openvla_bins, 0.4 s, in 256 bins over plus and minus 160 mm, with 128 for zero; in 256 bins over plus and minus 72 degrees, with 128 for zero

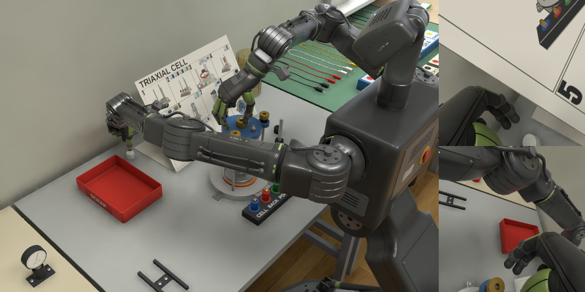R 41 -63 1217, 3 78 62, -95 21 -22, 37, tips 15 21 124, 24 73 126, 6 73 125, -10 40 66, -22 39 59. L -284 -13 1481, -1 79 61, 31 58 -75, 35, tips 15 -22 125, 24 -72 125, 6 -71 125, -10 -40 66, -22 -39 60. Base. Camera 965, 1 -79 -62

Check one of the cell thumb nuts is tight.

127 147 144 127 126 129 63 128 128 128 128 126 127 128 127 128 128 128 128 128 128 128 128 128 128 128 128 128 92 128 128 128 128 128 128 128 128 128 128 128 128 128 128 128 128 128 128
